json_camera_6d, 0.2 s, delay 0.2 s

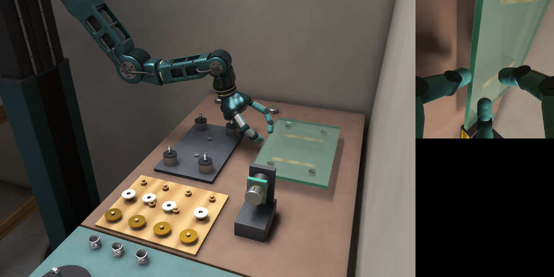R 158 -10 1095, 65 75 -11, 33 -41 -85, 36, tips 0 -26 152, 23 13 152, -23 13 153. Base. Camera 619, -3 -86 -51
{"arm": {"position": [0.158, -0.010, 1.095], "rotation": [0.687, -0.516, 0.512, 0.328, -0.409, -0.852], "gripper": 0.036, "thumb": [0.000, -0.026, 0.152], "index": [0.023, 0.013, 0.152], "middle": [-0.023, 0.013, 0.153]}, "base": [0.000, 0.000, 0.000]}

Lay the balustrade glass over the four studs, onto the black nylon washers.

{"arm": {"position": [0.163, -0.006, 1.118], "rotation": [0.444, -0.490, 0.750, 0.534, -0.527, -0.661], "gripper": 0.036, "thumb": [0.000, -0.026, 0.152], "index": [0.023, 0.014, 0.152], "middle": [-0.023, 0.013, 0.153]}, "base": [0.000, 0.000, 0.000]}
